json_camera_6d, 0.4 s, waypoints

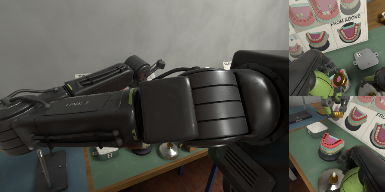R 107 183 628, -33 94 -3, -81 -27 52, 45, tips 15 6 125, 15 88 126, 6 43 74, -10 40 66, -22 39 60. L 11 73 607, 38 87 32, 51 9 -86, 16, tips 15 -25 124, 15 -66 125, 6 -45 63, -10 -43 56, -22 -41 51. Base. Camera 482, 4 -91 -41
{"right": {"position": [0.107, 0.183, 0.628], "rotation": [-0.484, -0.201, -0.852, -0.810, -0.265, 0.523], "gripper": 0.045, "thumb": [0.015, 0.006, 0.125], "index": [0.015, 0.088, 0.126], "middle": [0.006, 0.043, 0.074], "ring": [-0.010, 0.040, 0.066], "little": [-0.022, 0.039, 0.060]}, "left": {"position": [0.011, 0.073, 0.607], "rotation": [0.774, -0.487, 0.404, 0.506, 0.092, -0.858], "gripper": 0.016, "thumb": [0.015, -0.025, 0.124], "index": [0.015, -0.066, 0.125], "middle": [0.006, -0.045, 0.063], "ring": [-0.010, -0.043, 0.056], "little": [-0.022, -0.041, 0.051]}, "base": [0.000, 0.000, 0.000]}

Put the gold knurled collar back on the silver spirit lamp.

{"right": {"position": [0.108, 0.194, 0.635], "rotation": [-0.380, -0.353, -0.855, -0.846, -0.241, 0.475], "gripper": 0.045, "thumb": [0.015, 0.006, 0.125], "index": [0.015, 0.088, 0.126], "middle": [0.006, 0.044, 0.074], "ring": [-0.010, 0.040, 0.065], "little": [-0.021, 0.039, 0.059]}, "left": {"position": [0.013, 0.077, 0.603], "rotation": [0.902, -0.368, 0.226, 0.310, 0.187, -0.932], "gripper": 0.000, "thumb": [0.017, -0.041, 0.120], "index": [0.017, -0.051, 0.120], "middle": [0.006, -0.045, 0.063], "ring": [-0.011, -0.042, 0.056], "little": [-0.021, -0.041, 0.052]}, "base": [0.000, 0.000, 0.000]}
